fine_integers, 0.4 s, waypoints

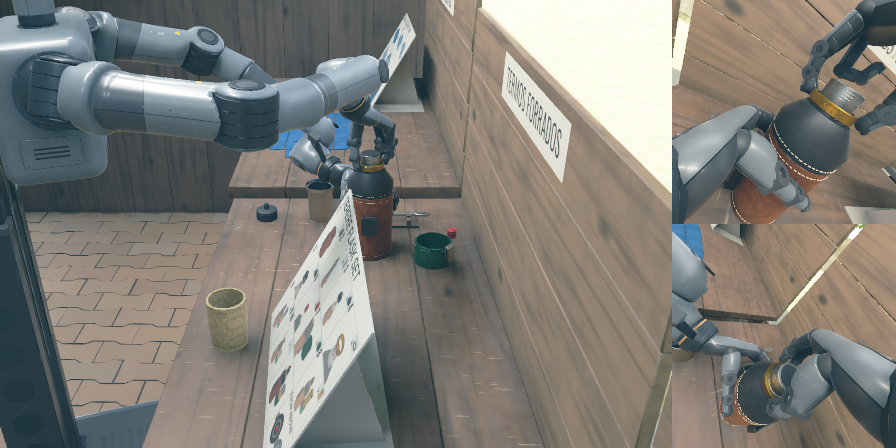R 650 -55 219, -1 -2 -100, 92 40 -2, 56, tips 16 10 123, 27 82 124, 6 83 125, -13 40 67. L 652 -49 112, -10 -93 -36, -99 11 0, 96, tips 17 11 122, 29 -104 124, 6 -101 125, -17 -98 122. Base. Camera 176 -1299 750, 27 85 -46, 95 -31 -1
65003,-5479,21885,-17223,-26253,303,5613,1650,1008,12338,2680,8237,12445,560,8306,12481,-1312,4045,6672,65248,-4904,11236,13809,-15426,9413,9600,1720,1105,12243,2881,-10356,12416,560,-10108,12453,-1718,-9815,12151,0,0,0

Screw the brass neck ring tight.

65155,-5403,21863,-17246,-26169,195,3947,1646,1265,12333,2668,7615,12446,560,7938,12391,-1330,4044,6683,65183,-4932,11243,13887,-15438,9418,8314,1939,-2126,12654,2870,-8844,12818,560,-8731,12441,-1817,-9464,12187,41,1,4
